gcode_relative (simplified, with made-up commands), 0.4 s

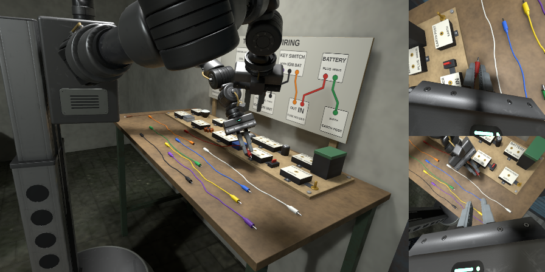R 466 -346 274, 27 46 -85, 87 -50 0, 20. L 562 -193 77, 17 -56 -81, -92 20 -34, 11. Base. Camera 102 -934 415, 34 88 -33, 94 -34 6

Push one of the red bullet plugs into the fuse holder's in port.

T2 G91 G1 X10.7 Y4.6 Z21.8 A15.9 B-15.0 C-22.2 S0.3
